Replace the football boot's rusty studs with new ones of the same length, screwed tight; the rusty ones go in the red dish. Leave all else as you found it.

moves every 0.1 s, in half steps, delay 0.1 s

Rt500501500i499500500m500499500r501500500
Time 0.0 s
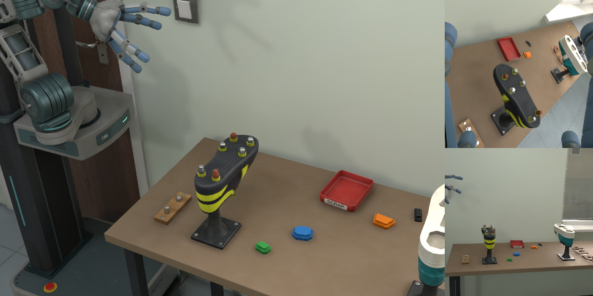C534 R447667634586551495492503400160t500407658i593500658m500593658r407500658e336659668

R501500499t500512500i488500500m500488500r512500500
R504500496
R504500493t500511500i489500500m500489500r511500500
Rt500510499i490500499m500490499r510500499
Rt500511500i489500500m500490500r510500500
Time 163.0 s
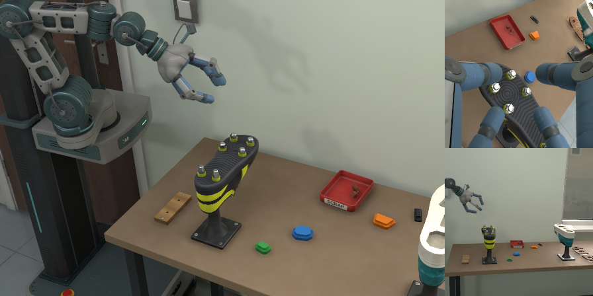C534 R486697620576564488477510403056t500462657i538500657m500538658r462500658e365645633

hold
hold
hold
hold
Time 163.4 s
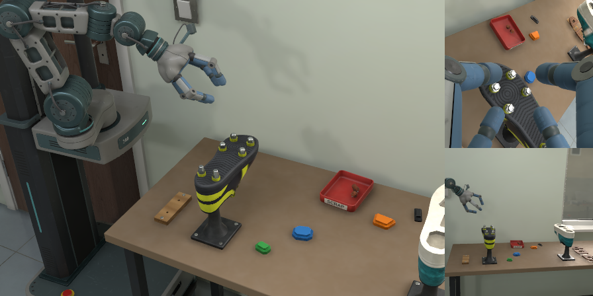C534 R486697620576564488477510403056t500462657i538500657m500538658r462500658e365645633

done
